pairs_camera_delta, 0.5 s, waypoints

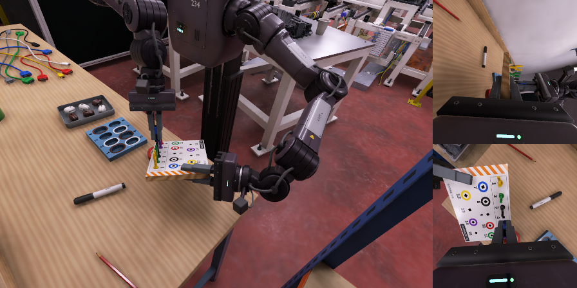R -162 -25 607, -2 91 41, -99 4 -13, 5. L -73 69 550, -98 -10 19, 2 -91 -41, 15. Camera 1410, 10 -72 -69

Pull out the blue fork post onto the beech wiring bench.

R: position x=-53 y=-10 z=-5 rotation rx=-8.7 ry=+1.3 rz=+0.9 grip=-5 | L: position x=-1 y=+16 z=-6 rotation rx=+7.0 ry=-3.1 rz=-6.6 grip=-15
